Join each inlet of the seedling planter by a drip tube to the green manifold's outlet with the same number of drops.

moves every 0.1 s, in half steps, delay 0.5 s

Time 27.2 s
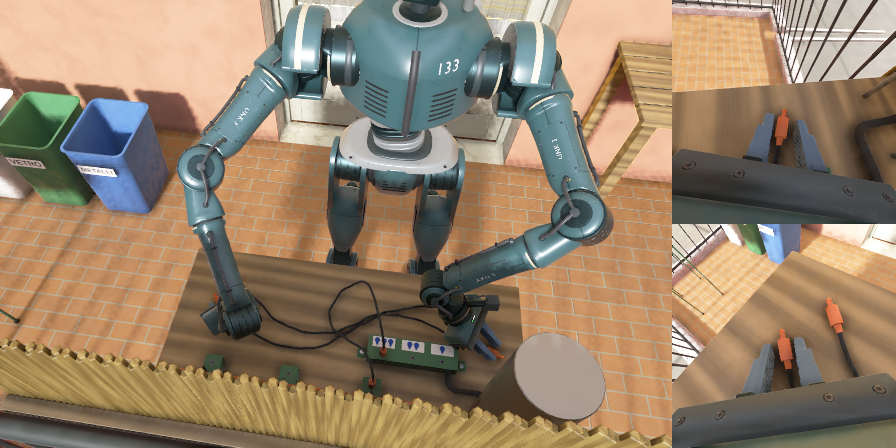C555 R434762373454570554576500565026e438678403 L589760344565567465453500412026e609672371

hold
R502504503499500498500
hold
hold
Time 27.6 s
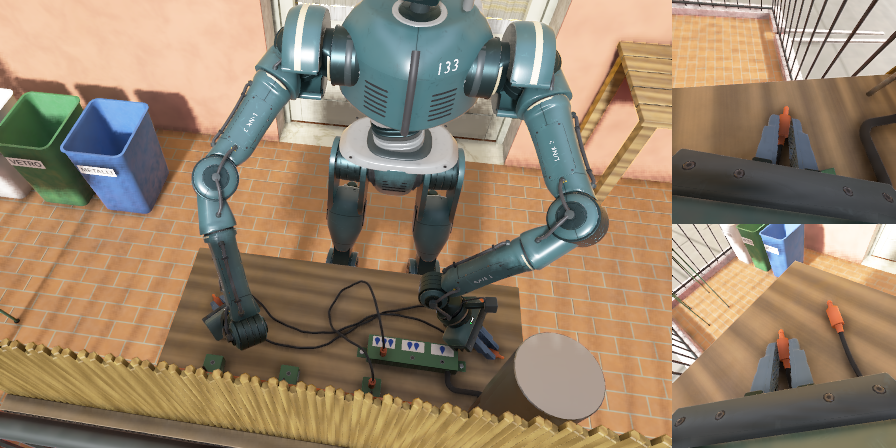C555 R434761372450565558576500565014e444681400 L589761344566566464453500412013e608674372

hold
R500482503497498502500e486478500 L500480500497500502500
R500462503491496509500 L500458500490498507500
R500450500481492515500 L500448497481498515500
R502452499472488522500 L500452497472496522500
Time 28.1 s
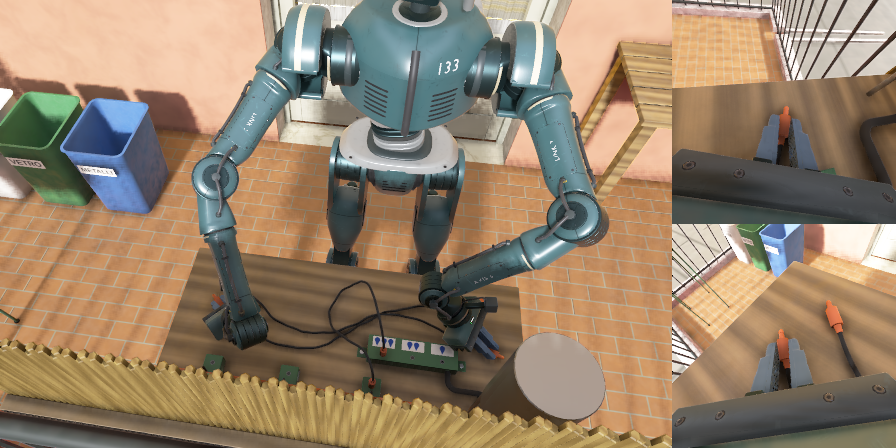C555 R434761373450565558576500565013e444681400 L589761344566566464453500412013e608674372

R500454493463486524500 L500454497466494528500
R498456487459486521500 L499456496467494533500
R496460481455486519500 L499460496469496536500
R497464475451486514500e472466519 L500464493470494538500
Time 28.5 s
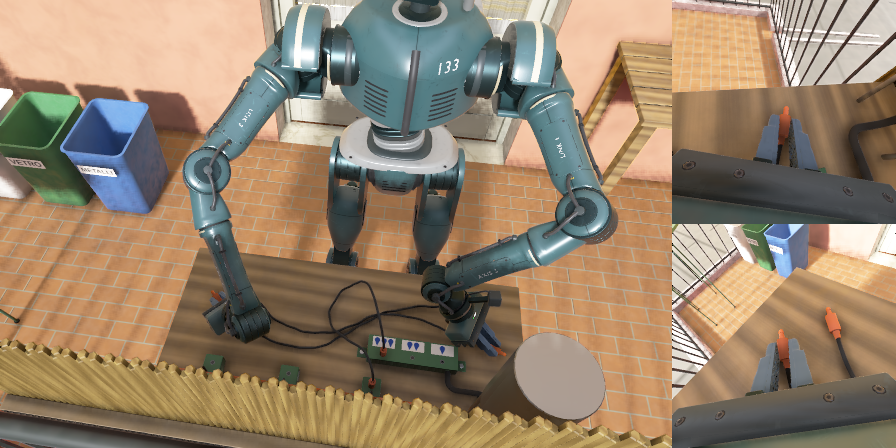C555 R434756373446565553574507567013e441677400 L589755344563567461453493412013e610671371

R498468470451484507500e472468522 L499468491473494541500
R498472465452484502500e473474524 L496470491477494543500
R504476461451486496500 L491476491482494544500e555492530
R513480459452486490500 L481480491485494545500e543494526
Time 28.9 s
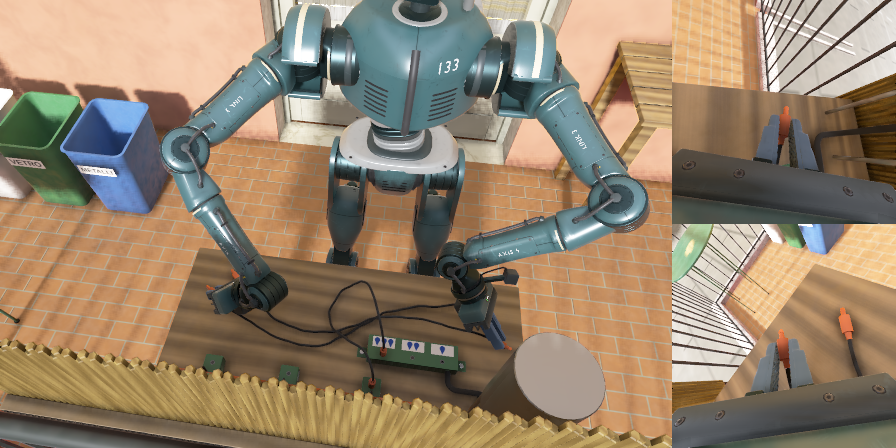C555 R434746371431567527563538567013e432668404 L589745343549569447462462416013e621665373

R524486454454486486500 L470486492488494545500e532500521
R536492450456486479500 L462492495492494547500
R547494448460486474500 L452496494496494547500
R552496449462488470500 L445496495499492547500
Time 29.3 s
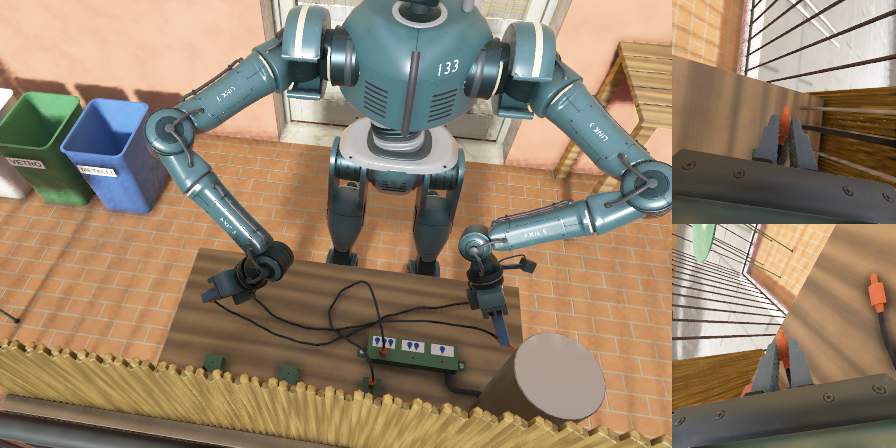C555 R433739363427568493554564555013e426661409 L588738342530570435482437424013e635662379

R558498447464488466500 L442498497503492547500
R562498449469486463500 L439498496506492547500
R566498451474486460500 L434500497509492545500e493514497
R567500453477486457500 L433502498514494544500e490516497
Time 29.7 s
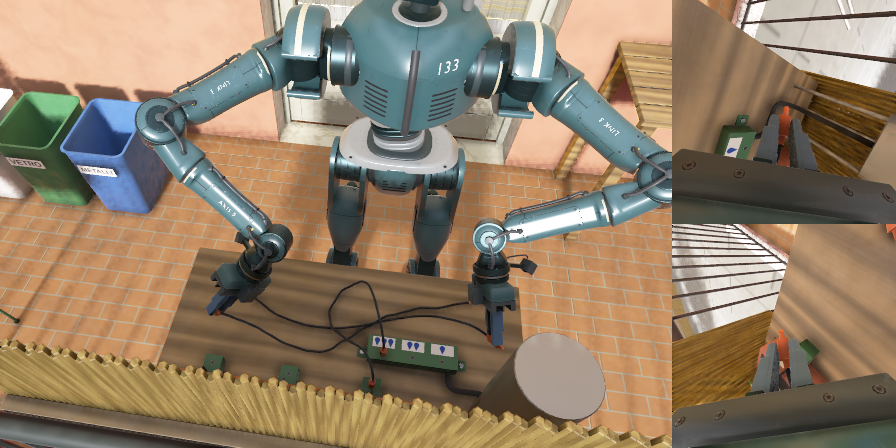C555 R440736353439569461558572537013e422659414 L581735340508571430509429430013e643662384

R565510457483488455500 L434510500517492542500e488522496
R561520462490488454500 L438520502520492542500e485524496
R558528467496488452500 L442528501521492541500
R553532475500488451500 L448532499524492537500
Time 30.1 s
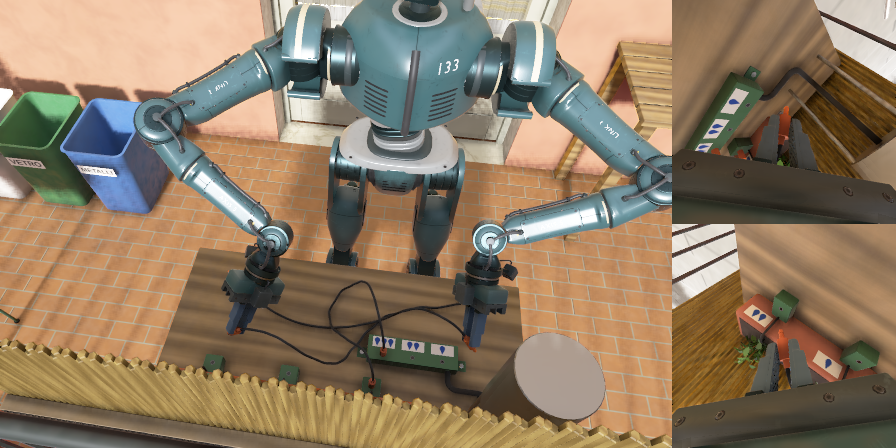C555 R453735342463570439574562527013e420662416 L568735339487572432538440429013e644666386

R546534482503488456500e505512497 L455534502526492533500
R538534488507490461500 L465532502525492529500
R529526492508492470500 L475526503521494520500
R518516497506494481500 L484516501514496512500
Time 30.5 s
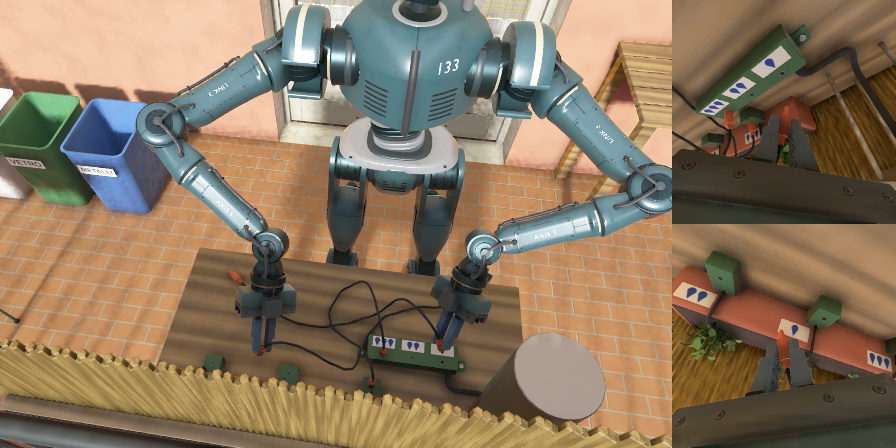C555 R468738333493571430588537529013e420665417 L554738339467573440558465426013e641670384

R506506498503498490500
R502502499 L500502500501500502500
hold
hold
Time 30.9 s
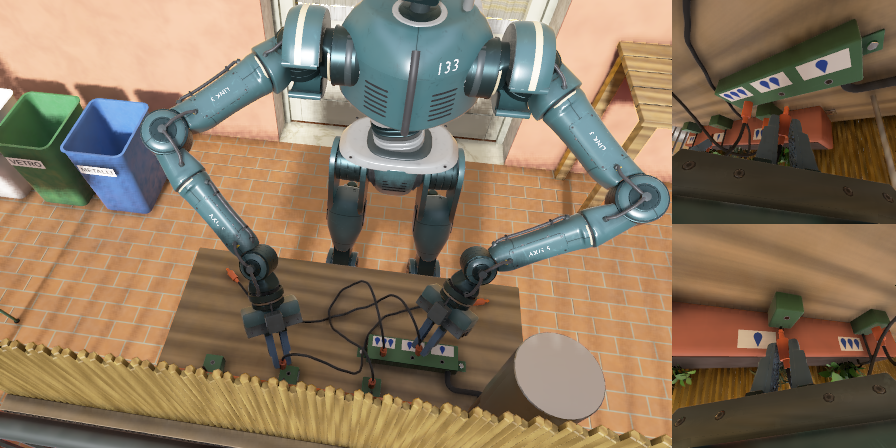C555 R477745330522572434592507538013e421668416 L545745339453574451567494426013e638676384

hold
hold
hold
hold
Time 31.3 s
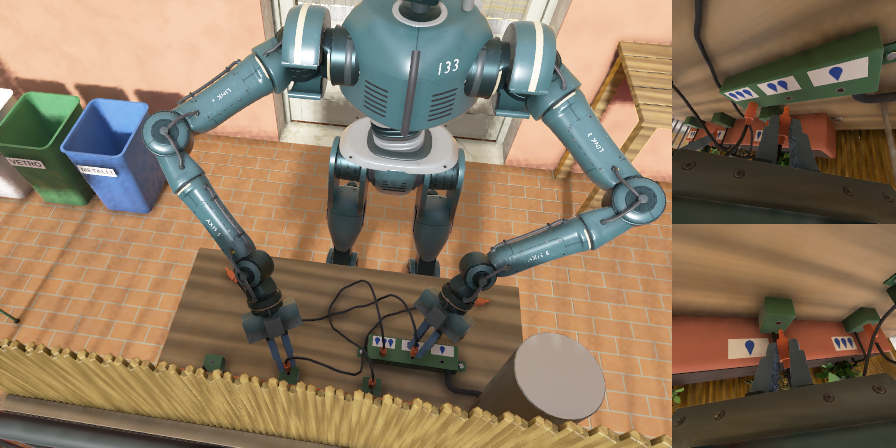C555 R479747330528571436592500539013e422668415 L543747339450574454568500427013e637678384

hold
R500506500 L500506500
R499510498 L500514500
R499512498 L498514501
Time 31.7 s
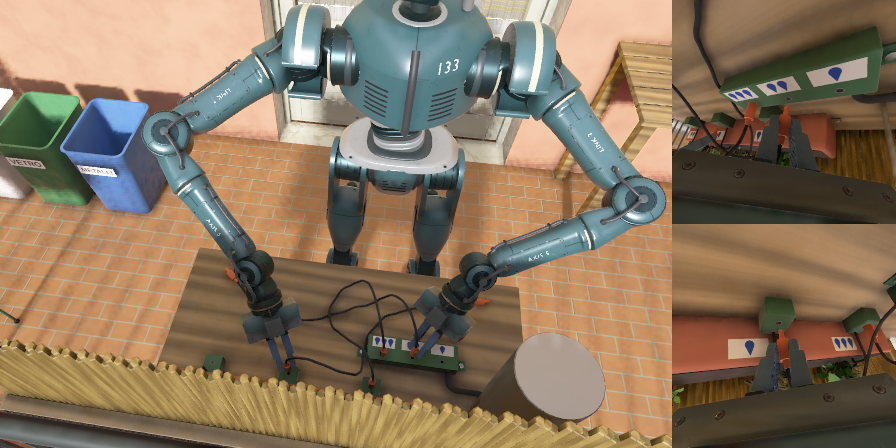C555 R479747330527571436592500539013e422668415 L543747339451574454568500427013e637678384

R499510498 L498512501
R499510498 L500512500
R500510500 L503512500
R500512500 L501512502
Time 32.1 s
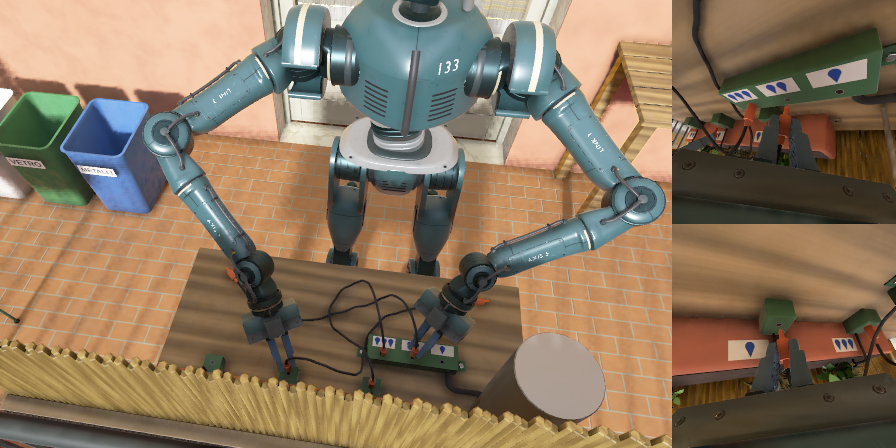C555 R479748330527572436592500539013e422669415 L543748339451574454568500427013e637678384

R500514500 L500516500
R500514500
hold
hold
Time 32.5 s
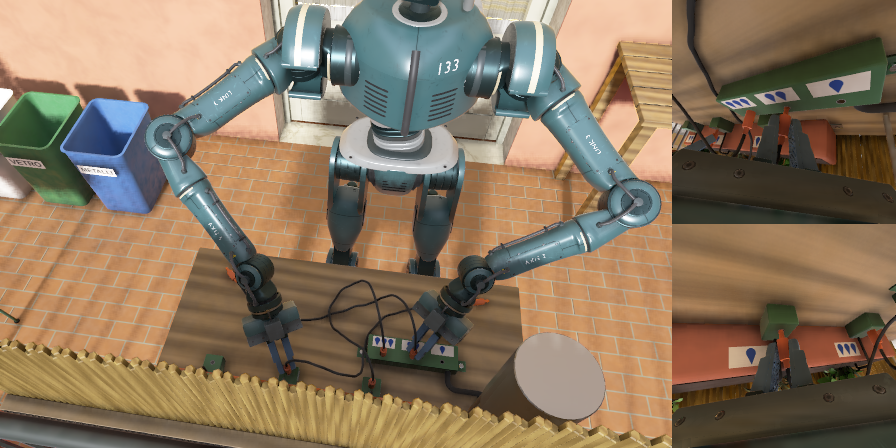C555 R479750329527572436592500539013e423670415 L543750339451574454568500427013e636680385

hold
R500518500 L500518500
R498528501 L500528500
R498536501 L500536500
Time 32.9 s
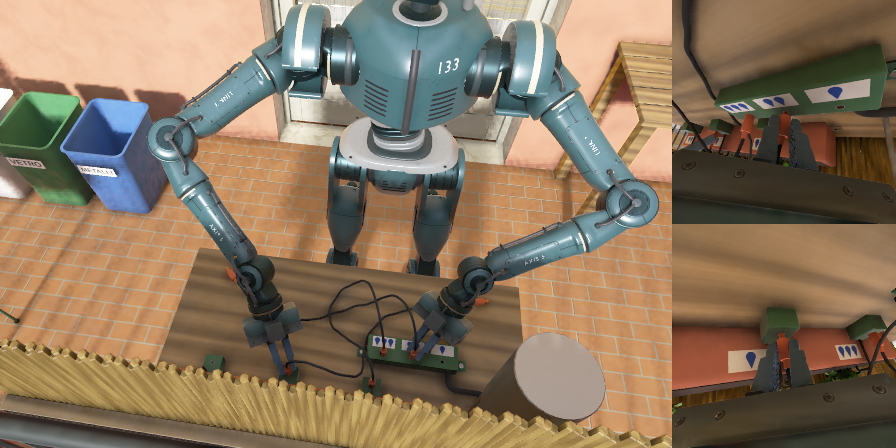C555 R479751329528571435592500539013e423672415 L543752339450573454568500427013e636681385

R498542501 L500542500
R500538500 L500536500
L500536500507500495500
hold
hold
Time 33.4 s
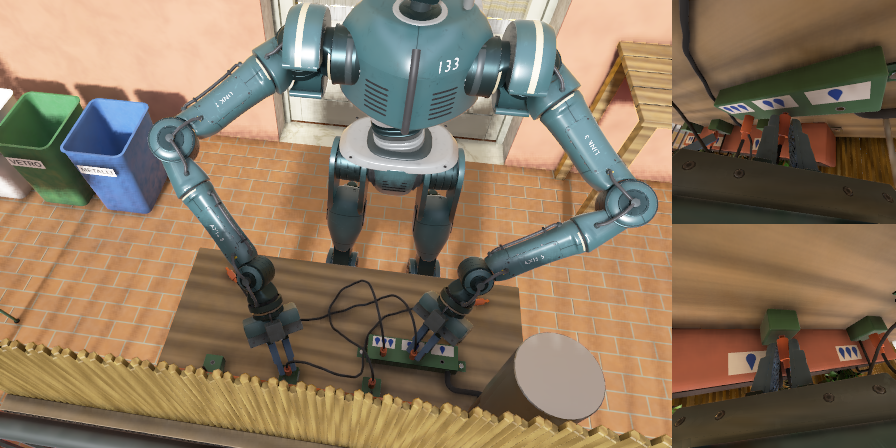C555 R479752329528570434592500539013e423673415 L543752339450572453568499427013e636682386

R498520501 L500522500
R498508501 L500508500
R498500501 L500500500e495484489
R498494501 L500494500
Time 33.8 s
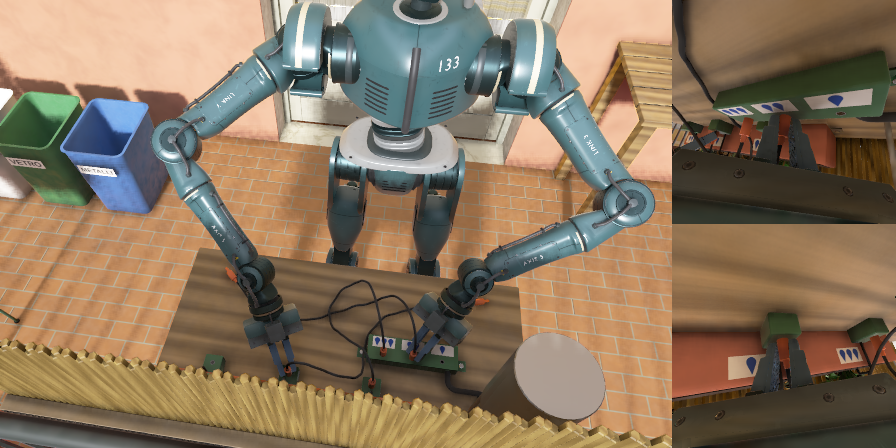C555 R479753329528569434592501539013e424675416 L543753339449572452568499427013e636683386

hold
R498492501
hold
hold
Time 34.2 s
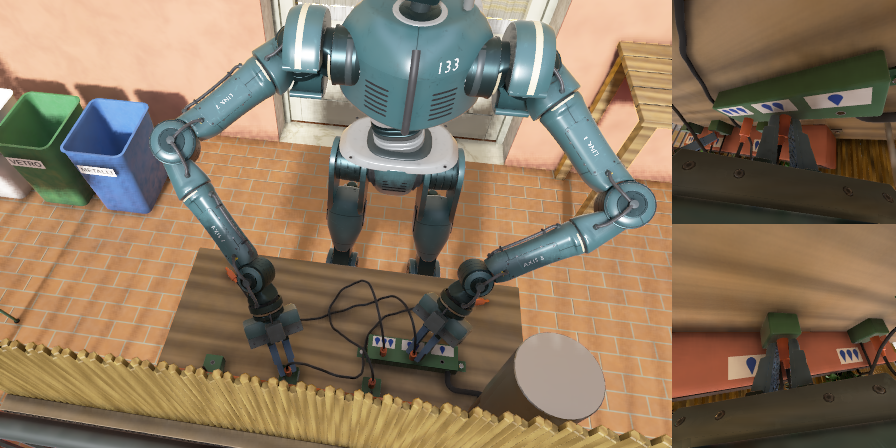C555 R479753329528570435592500539013e423674416 L543753339449573453568500426013e636683386

R500496503500500500537 L501496502500500500537
L501498502
R500500503
hold
